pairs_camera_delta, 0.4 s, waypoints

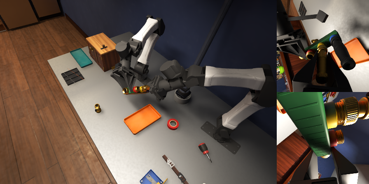R -48 -6 817, -8 91 -41, 71 -24 -67, 36. L 61 -33 822, -70 24 67, 63 66 41, 25. Camera 807, 0 -66 -75

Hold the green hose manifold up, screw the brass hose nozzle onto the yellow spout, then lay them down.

R: position x=-1 y=+0 z=+0 rotation rx=+0.0 ry=+0.6 rz=+0.1 grip=-10 | L: position x=+2 y=+5 z=+0 rotation rx=-29.9 ry=+11.0 rz=+28.6 grip=-3
